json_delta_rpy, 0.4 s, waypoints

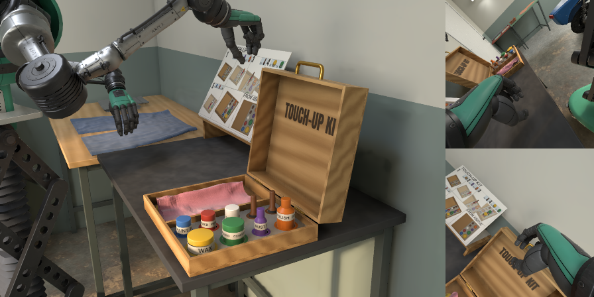R 381 -585 395, 41 -1 -91, 91 -3 41, 26, tips 15 26 124, 23 68 126, 6 67 125, -10 40 66, -22 39 60. L 328 -102 135, -6 -13 -99, 39 91 -15, 27, tips 15 -26 124, 21 -68 125, 4 -67 125, -13 -68 121, -28 -70 109. Base. Camera -455 -1258 509, 70 64 -31, 66 -75 -3

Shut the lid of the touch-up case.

{"right": {"position": {"x": 65.2, "y": -121.5, "z": 19.1}, "rotation": {"roll": 10.6, "pitch": -3.8, "yaw": -11.2}, "thumb": {"thumb_x": -0.1, "thumb_y": -0.3, "thumb_z": 0.0}, "index": {"index_x": 0.0, "index_y": -0.1, "index_z": 0.0}, "middle": {"middle_x": 0.0, "middle_y": -0.5, "middle_z": -0.8}, "ring": {"ring_x": -0.1, "ring_y": 0.0, "ring_z": 0.1}, "little": {"little_x": 0.2, "little_y": 0.0, "little_z": 0.1}}, "left": {"position": {"x": 0.1, "y": 0.0, "z": -0.1}, "thumb": {"thumb_x": 0.7, "thumb_y": 0.4, "thumb_z": 0.0}, "index": {"index_x": 0.0, "index_y": 0.1, "index_z": 0.0}, "middle": {"middle_x": 0.0, "middle_y": -0.1, "middle_z": 0.0}, "ring": {"ring_x": 0.0, "ring_y": -0.5, "ring_z": -0.1}}}
